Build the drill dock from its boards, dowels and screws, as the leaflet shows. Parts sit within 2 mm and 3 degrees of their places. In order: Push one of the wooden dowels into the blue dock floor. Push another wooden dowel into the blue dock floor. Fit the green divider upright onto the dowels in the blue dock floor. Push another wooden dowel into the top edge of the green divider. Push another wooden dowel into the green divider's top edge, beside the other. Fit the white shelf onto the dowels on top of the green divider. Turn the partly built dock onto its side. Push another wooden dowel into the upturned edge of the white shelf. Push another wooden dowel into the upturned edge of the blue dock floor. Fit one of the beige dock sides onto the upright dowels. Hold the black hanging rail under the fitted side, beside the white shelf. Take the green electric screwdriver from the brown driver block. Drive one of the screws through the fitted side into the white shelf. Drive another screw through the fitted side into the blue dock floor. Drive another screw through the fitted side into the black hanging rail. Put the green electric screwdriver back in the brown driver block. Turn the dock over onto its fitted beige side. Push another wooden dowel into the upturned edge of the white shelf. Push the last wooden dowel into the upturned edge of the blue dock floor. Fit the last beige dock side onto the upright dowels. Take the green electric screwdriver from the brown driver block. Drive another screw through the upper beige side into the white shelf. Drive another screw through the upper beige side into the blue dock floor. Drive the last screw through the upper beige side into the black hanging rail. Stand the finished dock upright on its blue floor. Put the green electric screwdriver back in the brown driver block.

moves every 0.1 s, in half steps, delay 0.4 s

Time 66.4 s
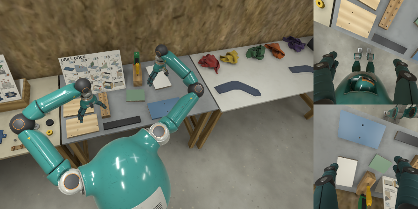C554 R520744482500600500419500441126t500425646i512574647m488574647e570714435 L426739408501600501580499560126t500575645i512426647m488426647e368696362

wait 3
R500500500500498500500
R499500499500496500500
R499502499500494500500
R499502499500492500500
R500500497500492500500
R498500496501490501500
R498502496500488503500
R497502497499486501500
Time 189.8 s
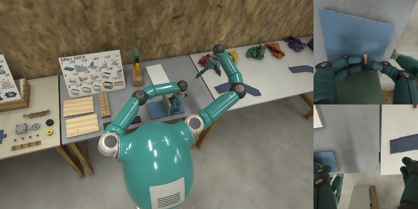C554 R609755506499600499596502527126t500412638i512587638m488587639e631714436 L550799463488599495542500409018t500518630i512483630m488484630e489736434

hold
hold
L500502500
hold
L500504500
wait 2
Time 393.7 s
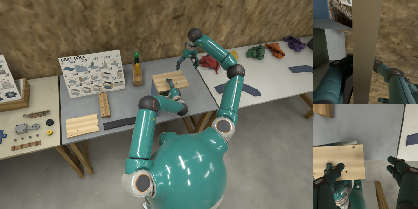C554 R559717485501600500596499529101t500440645i512558647m488558647e618683442 L533736469469507595496400506009t500514644i512488646m488488646e503684384

R428512476e448490501 L500502500
R451532483 L500502500
R473552492 L500504500
R489558498
R497552500
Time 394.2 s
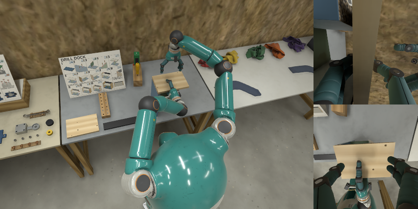C554 R534718477500600500595500530101t500440645i512558647m488558647e600680445 L533738469469507595496400506009t500514644i512488646m488488646e503685384

R500540500
R500526500
R501512501
R501506501 L500502500
hold
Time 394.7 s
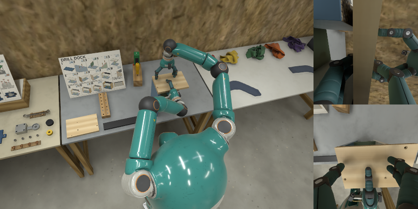C554 R528731475500600500595500530101t500440645i512558647m488558647e596685446 L533738469469506595496400505009t500514645i512488645m488488646e503685384

hold
L500500500
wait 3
R501510501 Lt500467481i500530482m500532481
R501514501 L500502500t500485494i500514494m500515494
R501518501 Lt500501500i500499500m500499500
R501522501 L500502500t500502500i500498500m500498500
R501524501 L501502499t500503500i500497500m500497500
R501528501i500499501 L503502494t500503500i500497500m500497500
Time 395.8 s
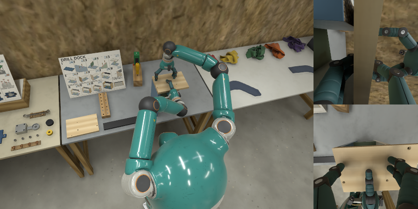C554 R528733475500600500595500530101t500440645i512559646m488559646e597686447 L533739469469507595496400506009t500514645i512488645m488488646e503685384

R503532503m500499501 L507500477t500511500i500489500m500489500
R503534503i500498501 L513498461t500512500i500488500m500488500
R503536503 L520496445t500508500
R503538503 L522494436
R504540501i500497501 L519492439t500501500e512478492
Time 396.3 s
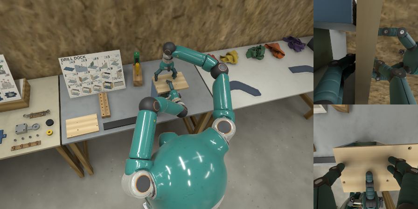C554 R528734475500600501595500530101t500441645i512560646m488560646e597686447 L533739467469507595496400506018t500519645i512484646m488484647e503686384

Rt500499501m500498502 L516494450i500499500e515482492
Rm500497502 L514496464
R503540503i500496502 L509496478
Rm500497502 L504498493
Rt500498501
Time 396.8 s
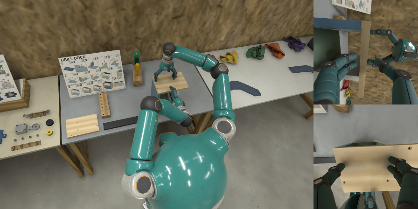C554 R528734475500600501595500530102t500441645i512560646m488560646e597687447 L538738451470507595495400506039t500529645i512473646m488473647e505682382

Ri500495501
Rm500496501 L499498504
Rt500499500i500496501
R503542503495500506500i500499501m500499501
R501540501494500513500t500498500i500501501m500501501
R501540501494500513500t500496500i500501501m500502501
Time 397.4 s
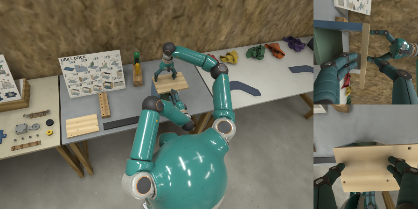C554 R528734475500600501595500530101t500441646i512560647m488559647e597687447 L540738446469507595495400506040t500529645i512473646m488472647e507680382

R504540504492500515500i500499501
Rm500497502
Rt500499499i500494502m500494502
R504540504497500503500i500493502m500493503
R507540504500500494500i500492503m500492504
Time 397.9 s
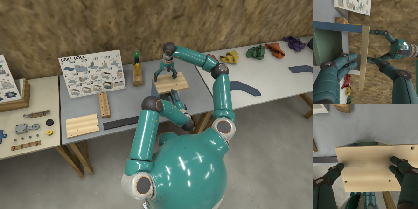C554 R527734475498600501595502530109t500439646i512565645m488565645e598687447 L540738446469507595495400506040t500529645i512473646m488472647e507680382

R509538505499500489500i500492502m500493503
R512534505501500487500i500494502m500494503
R512534505501500490500t500506502
R509534505500500494500t500509504i500501500m500498501
R507530504496500502500t500511504i500503499
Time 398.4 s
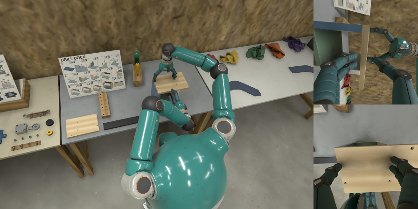C554 R527735474502600502595498530113t500433644i512563646m488563646e596687447 L540738446469507595495400506040t500529645i512473646m488472647e507680382

R507526504495500509500t500512504i500504499m500499500
R507516504496500507500t500511503i500503499m500499500
R507504504t500509503
R504490504i500502500m500497501
R504478504t500508502i500501500
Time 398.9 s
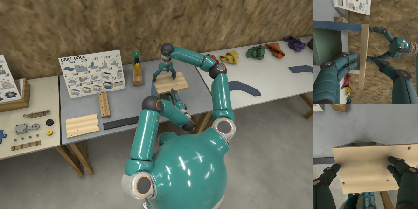C554 R528735475503600502595496530111t500432644i512560647m488561647e595687447 L540738446469507595495400505040t500529645i512473646m488472647e507680382

R503482500t500502500i500499500m500501500
Rt500496498i500499500
Rt500494498
hold
hold
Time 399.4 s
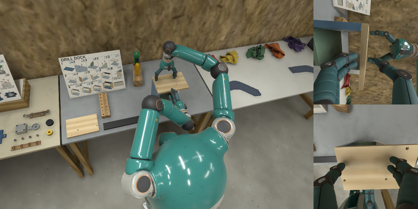C554 R528732475500600500595500530102t500442648i512563646m488560647e597686447 L540737447469506595496400505040t500529645i512473646m488472647e507680382

hold
R499506501
R499510501
hold
hold
hold
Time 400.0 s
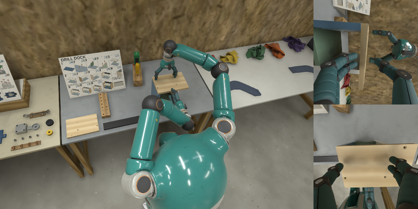C554 R529731475500600500595500530107t500437646i512562646m488561647e597685446 L540737447469506595496400505040t500529645i512473646m488472647e507680382

R505482497 L495498485496498502500t500507500i500492501m500493500
R515462492 L486494474489492503500t500515500i500484501m500485500
R538458478 L466488475482484505500
R563468465 L445486483475478507500
R584470457 L430492488468476509500
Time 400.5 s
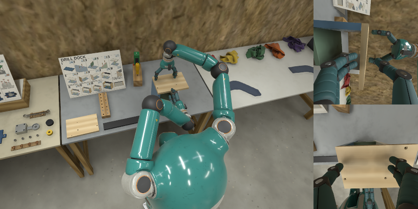C554 R528731475500600500595500530107t500437646i512562646m488561647e597686447 L540737447469507595496400505040t500529645i512473646m488472647e507680382

R595470451 L421500489464476508500m500498500
R598470448 L420508487459476504500e444476490
R596470447 L420512487458478502500
R588474453 L419516489457482500500
R576478460496500499500 L419522489456484495500
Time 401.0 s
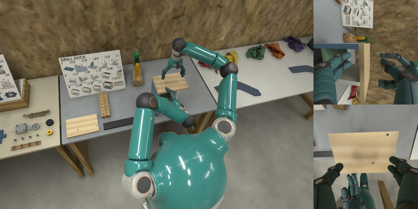C554 R542721468500600501595500530107t500437646i512562646m488561647e611681443 L528735441455522586499403524069t500544645i512458647m488458647e499673380

R556482470 L417526490456486493500
R537488480 L417530490457488488500
R518494489 L416534489457492485500
L416536489457494483500
L416542489458496478500
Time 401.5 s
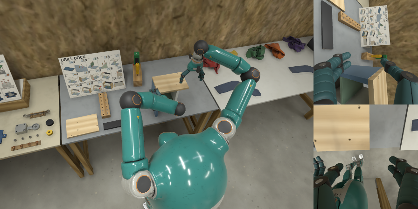C554 R566713455500600501595500530107t500437646i512562646m488561647e634679432 L506739437440551562493420559070t500544645i512457647m488457647e481669377

L416546489462498474500
L416552489464500471500
L416558489467502468500
L416566489471502463500
L417572488477504460500
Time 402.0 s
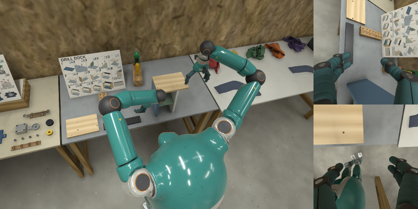C554 R571712452500600500595500530107t500437646i512562646m488561647e638679429 L483749434447579531479452585070t500544645i512457647m488457647e460674372

L421582489484504461500
L433588491489504464500
L453586493494504471500
L470580495499502480500e484552491
Re504494496 L486564498501502490500
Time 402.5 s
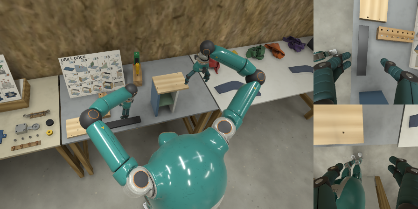C554 R571712452500600500595500530107t500437646i512562646m488561647e638679429 L460766430476597505471488595070t500544645i512457647m488457647e439689364

L497544500
L500522500500500500500
hold
L500502500
hold
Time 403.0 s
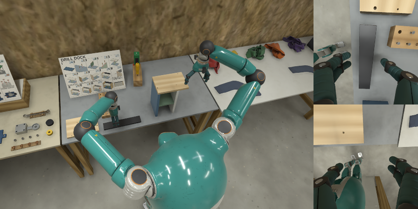C554 R571712452500600499595500530107t500437646i512562646m488561647e638678429 L449788428500600500472500596070t500544645i512457647m488457647e432705360

hold
hold
hold
R501496501
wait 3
Rt500509500i500492500m500494499 L497510500
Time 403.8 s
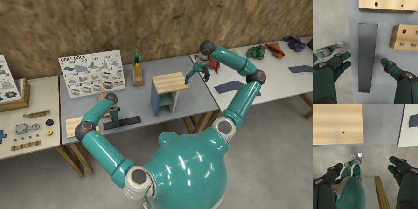C554 R571712452500600499595500530107t500437646i512562646m488561647e638678429 L449791428500600500472500596070t500544645i512457647m488457647e432707360

Rt500513500i500487500m500489499 L496520502
Ri500487500m500489500 L496530502
Ri500487500m500488500 L496534502
Rt500503500i500487500m500487500 L497536500
Rt500503500i500488500m500488500 L499532499
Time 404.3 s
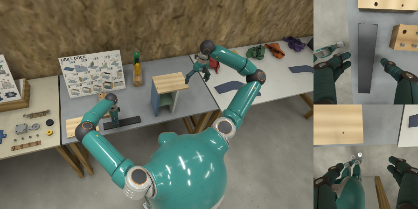C554 R572711452500600499595500530099t500442646i512558646m488558647e638678429 L448793428500600500472500596070t500544645i512457647m488457647e432707360

Rt500506500i500488500m500488500 L500526500
Rt500508500i500488500m500488500 L500520500
Rt500509500i500495500m500490500 L500512500
Rt500509500i500495500m500495500
Rt500512500i500496500m500496500
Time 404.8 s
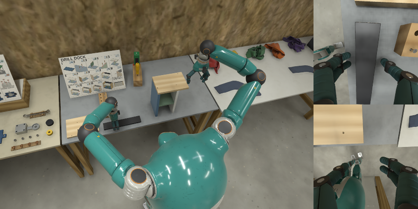C554 R572711452500600499595500530071t500451646i512539646m488540647e638678429 L447801428500600500472500596070t500544645i512457647m488457647e434713361

Rt500504499m500496499
Rt500519495i500484496m500484496
Rt500503500i500499500m500499500 Lt500496500i500504500m500504500
Rt500518496i500488497m500489498 Lt500488500i500512500m500512500
Rt500496502i500507502m500507502 Lt500488500
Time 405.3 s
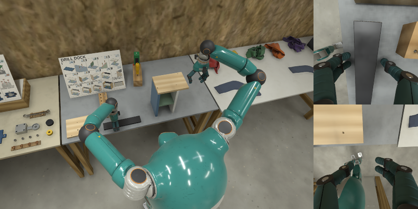C554 R572711452500600499595500530046t500466646i512529646m488529647e638678429 L448803428500600500472500596070t500544645i512457647m488457647e434714362

Rm500506501 Lt500488500i500512500m500512500
Lt500488500i500512500m500512500
Lt500496499i500503499m500503499
Lt500487497i500509498m500510498
Lt500478492i500516495m500517495
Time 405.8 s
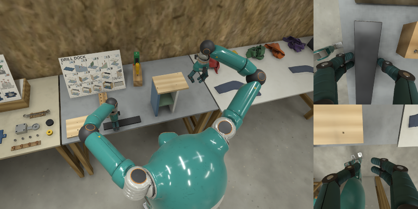C554 R572711452500600499595500530028t500477644i512522645m488522646e638678429 L448803428500600500472500596052t500534645i512465647m488466647e434714362

Lt500475491i500518495m500520495
Lt500474491i500520495m500522494
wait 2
R488496495497504497500 L500488500i500520495
R475494491493510496500 L500472500
R463492488487516494500 L499446501
R451490483481520491500 L501428499500504500500
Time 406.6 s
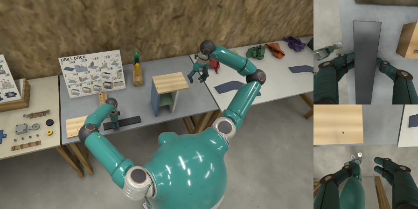C554 R572711452500600499595500530039t500471645i512528647m488527646e638678429 L448803428500600500472500596044t500530645i512469646m488469646e434714361

R438490479475526489500 L507410495500518500500
R431494476469532486500e421482528 L514400491499534499500
R431498476468536485500e425482521 L519398488499542499500
R432498477468536485500e427488518 L520402486499546499500
R436500478467536486500 L522404485499550499500
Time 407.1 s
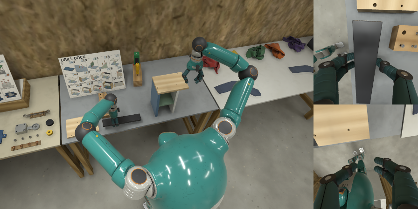C554 R562709448505599487598497517039t500471645i512528647m488527646e629677434 L448790428499600500474500597044t500530645i512469646m488469646e432708360

R439502481468534488500 L522404485499550499500
R444504482469534486500 L522402487500548500500
R447504482468536485500 L522404487500548500500
R449504482467536486500 L520404486499550499500
R451506483468536488500 L520404486499550499500e509454490
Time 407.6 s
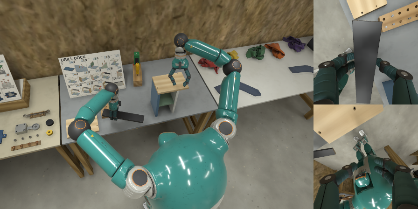C554 R544708441509589456598484487039t500471645i512528647m488527646e609674441 L453763425500600500517500599044t500530645i512469646m488469646e430693355

R454506483469534486500 L522404487499548499500e514454491
R455506484468534485500 L522406487499548499500
R457506485467536486500 L519412488499544499500
R460510485467536486500 L516428488499538499500
R462508485467536486500 L512444492500528500500
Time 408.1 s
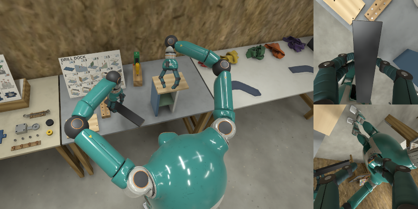C554 R529709436500571429586463463039t500471645i512528647m488527646e597678444 L459736421499600500560500580044t500530645i512469646m488469646e431681351

R462506485468536485500 L510460495500520500500
R464508486469536486500 L505480497
R464508486468536488500
R467510486467534486500
R469508486468534485500
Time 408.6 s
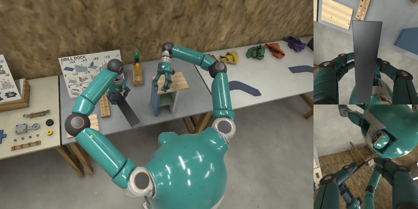C554 R518710431482547414564439454039t500471645i512528647m488527646e594684446 L463716418500600501584500555044t500530645i512469646m488469646e434672350

R469508486468536485500
R469510486468536488500
R472512486468536488500
R472510486468536485500
R474510487468536485500
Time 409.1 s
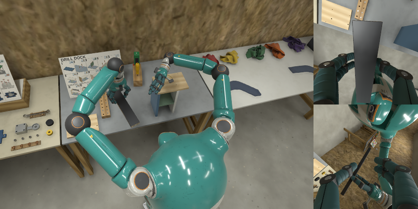C554 R507711427458525413539418458039t500471645i512528647m488527646e600690448 L464715418500600500585500553044t500530645i512469646m488469646e435671350

R477512487469536486500
R477512487469536486500
R475512486469534486500
R468514482472530489500
R459512477477524490500
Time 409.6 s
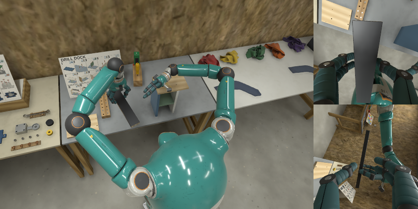C554 R499714423433507426515404477039t500471645i512528647m488527646e609694447 L464715418500600500585500553044t500530645i512469646m488469646e435671350

R459506474487514494500
R466502478
R479500487500502500500
hold
hold
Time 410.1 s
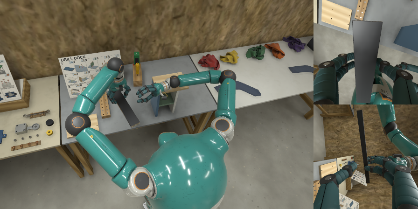C554 R489717419416500446500400499039t500471645i512528647m488527646e613699447 L464715418500600500585500553044t500530645i512469646m488469646e435671350

hold
hold
R490502493504500501500
R475502486507500504500
R463502478510498504500
R457504473509498502500
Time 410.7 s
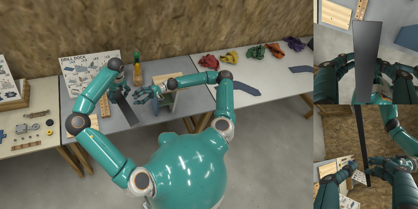C554 R486717416415500448500400500039t500471645i512528647m488527646e609701448 L464715418500600500585500553044t500530645i512469646m488469646e435671350

R456502471506500503500
R457502473504500501500
R465500479
R474500484
R487500491
